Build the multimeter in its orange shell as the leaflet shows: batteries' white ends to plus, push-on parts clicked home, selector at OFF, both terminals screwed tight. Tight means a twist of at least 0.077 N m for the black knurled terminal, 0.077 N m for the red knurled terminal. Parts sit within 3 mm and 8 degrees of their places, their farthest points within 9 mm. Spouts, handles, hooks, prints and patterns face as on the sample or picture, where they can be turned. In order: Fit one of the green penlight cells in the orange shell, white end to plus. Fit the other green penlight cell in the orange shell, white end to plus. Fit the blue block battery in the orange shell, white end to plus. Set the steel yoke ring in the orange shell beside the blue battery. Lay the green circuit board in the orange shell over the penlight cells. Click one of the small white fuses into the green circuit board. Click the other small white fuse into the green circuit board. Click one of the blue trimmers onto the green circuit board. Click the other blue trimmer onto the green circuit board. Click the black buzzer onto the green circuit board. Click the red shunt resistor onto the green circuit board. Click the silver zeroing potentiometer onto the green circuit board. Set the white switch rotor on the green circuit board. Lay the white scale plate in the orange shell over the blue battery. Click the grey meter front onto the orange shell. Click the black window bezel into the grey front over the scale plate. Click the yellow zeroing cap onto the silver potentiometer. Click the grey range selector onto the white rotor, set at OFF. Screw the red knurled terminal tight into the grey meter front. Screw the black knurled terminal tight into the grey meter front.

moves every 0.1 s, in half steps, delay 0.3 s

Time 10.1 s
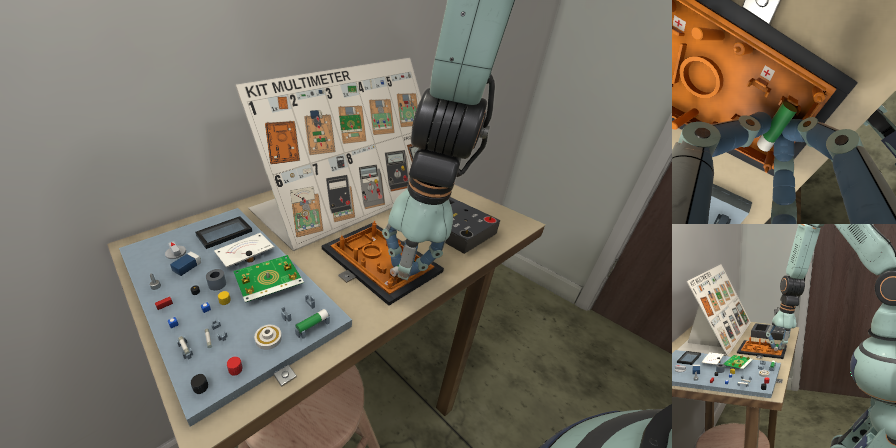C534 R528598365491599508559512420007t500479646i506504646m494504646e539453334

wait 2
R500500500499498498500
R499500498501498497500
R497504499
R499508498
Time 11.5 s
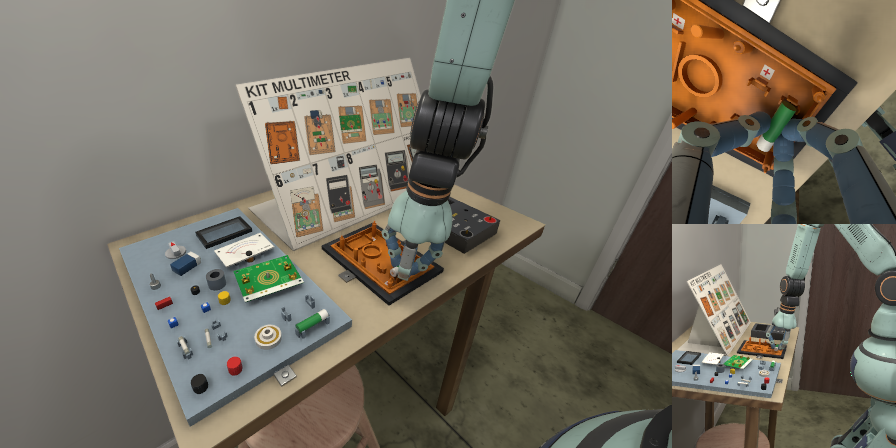C534 R528599365492599509560512421007t500479646i506503645m494503646e539453333

R500494500
hold
hold
hold
R502500499
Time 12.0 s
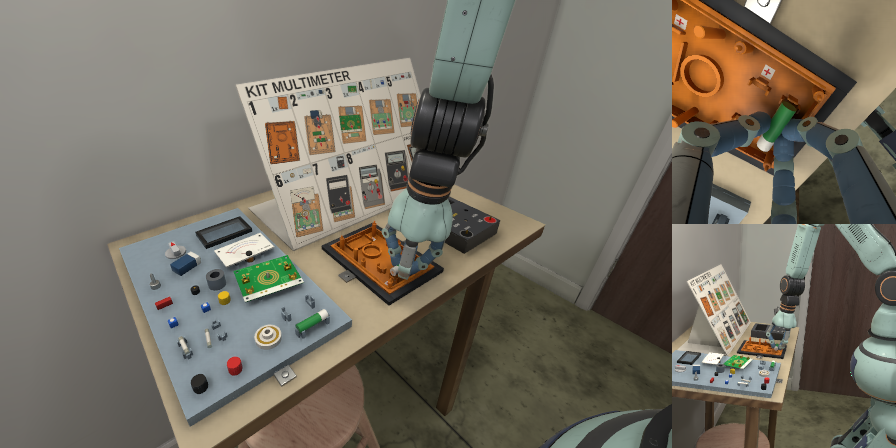C534 R528598365492599509560512421007t500479646i506503645m494503646e539453333

R504500499501502497500
R502502499
R499506498
R502512499
R500500500
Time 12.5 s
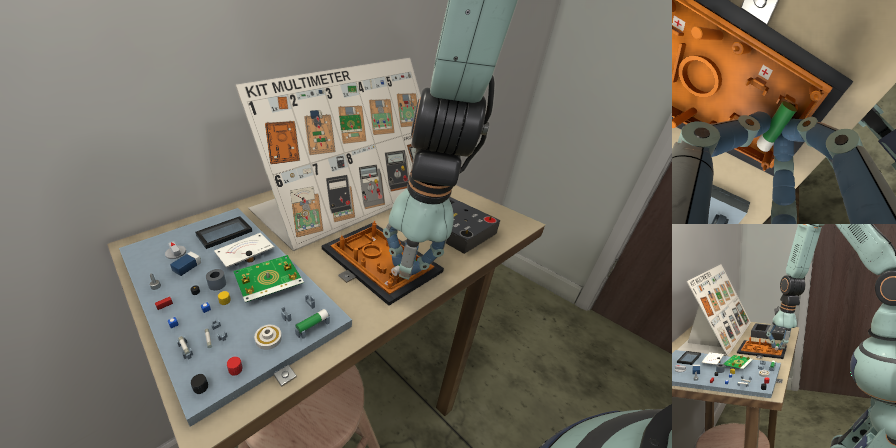C534 R528598365493599509560512420007t500479646i506503645m494503646e539453333

hold
hold
R502500499
hold
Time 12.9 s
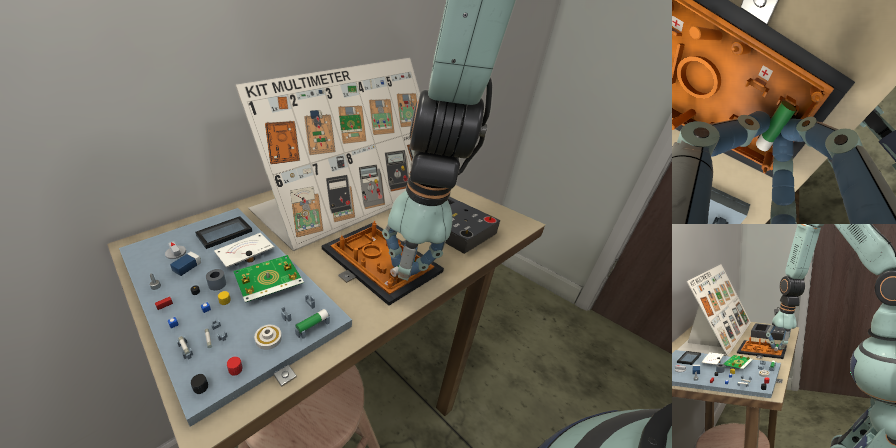C534 R528598365493599509560512420007t500478647i506503645m494503645e539453333

hold
R500498500
R500494500
hold
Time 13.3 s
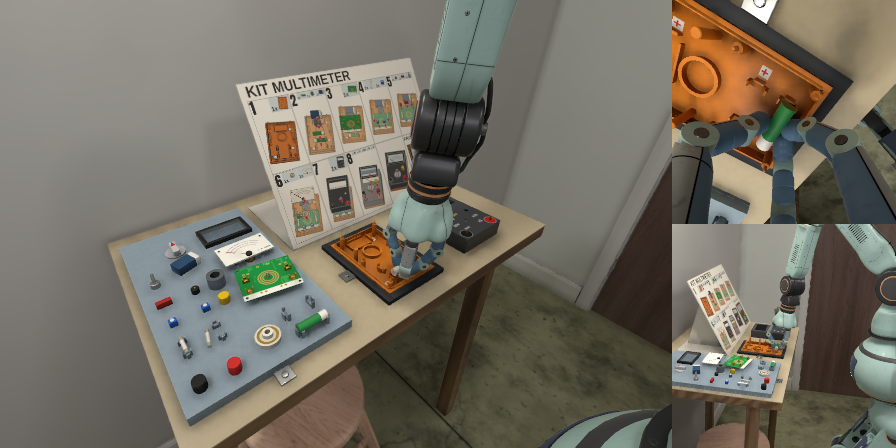C534 R528598365493599509559512420007t500478647i506503645m494503645e539453333

hold
hold
hold
R498500501500498500500
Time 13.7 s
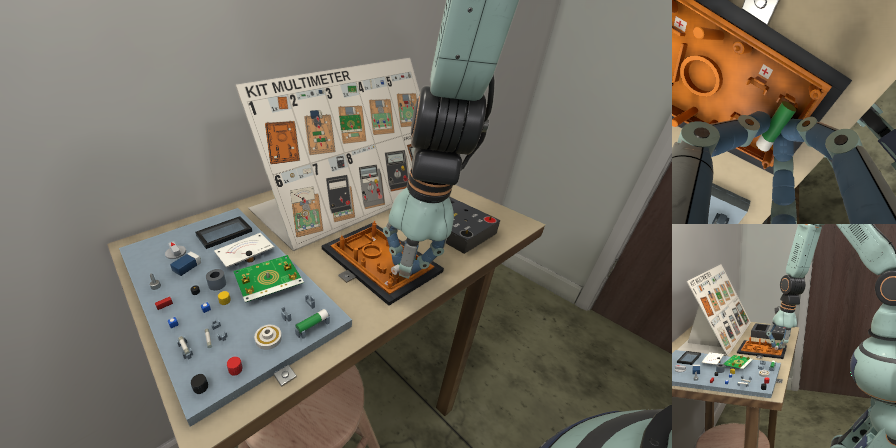C534 R528597365493599509559512420007t500478647i506503645m494503646e539452332

R498502501
R498506501
R500508500
R500510500
R500510500
R499510498
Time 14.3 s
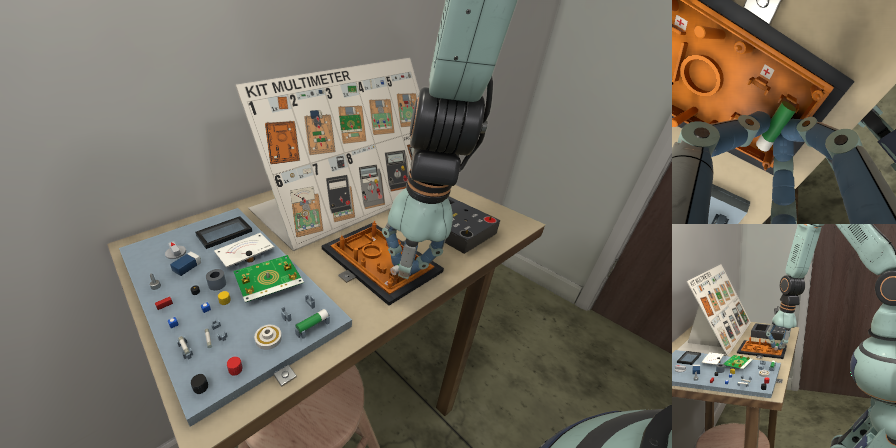C534 R528598365493599509560511421007t500478647i506503645m494503646e539453333

R499498498
hold
R500500500
Ri488494493
